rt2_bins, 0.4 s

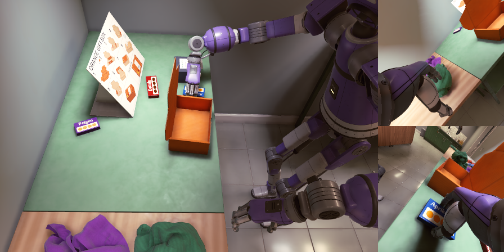R 522 -273 823, 0 0 -100, 22 98 0, 57, tips 16 11 124, 21 82 125, 4 83 125, -13 83 122. L 470 454 1009, 9 11 -99, -94 35 -5, 76, tips 15 -1 124, 21 -92 125, 4 -93 125, -12 -93 122. Base. Camera 729 719 1773, -13 -63 -77, -99 12 6

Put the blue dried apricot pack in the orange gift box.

0 129 133 186 128 128 128 144 128 128 128 128 128 128 128 128 128 128 128 128 128 128 128 128 128 128 52 128 128 128 128 128 128 128 128 128 128 128 128 128 128 128
